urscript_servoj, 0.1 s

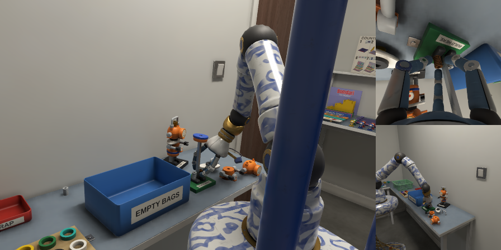R joints 18 44 -9 104 52 50 -173, 525 -80 852, 18 47 -86, -33 85 40, 28, tips 0 -22 147, 19 11 147, -19 11 147. Torso joints 539. Base. Camera -282 422 1305, 85 -45 -28, -46 -89 6
servoj([0.3162, 0.7611, -0.1655, 1.8070, 0.9077, 0.8672, -3.0147])
rq_move(205)
set_thumb([0.000, -0.022, 0.147])
set_index([0.019, 0.011, 0.147])
set_middle([-0.019, 0.011, 0.147])
set_torso([0.539])
set_base([0.000, 0.000, 0.0000])

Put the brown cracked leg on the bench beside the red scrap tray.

servoj([0.3168, 0.7617, -0.1662, 1.8058, 0.9075, 0.8679, -3.0152])
rq_move(220)
set_thumb([0.000, -0.016, 0.147])
set_index([0.015, 0.009, 0.147])
set_middle([-0.015, 0.009, 0.147])
set_base([0.000, 0.000, -0.0001])
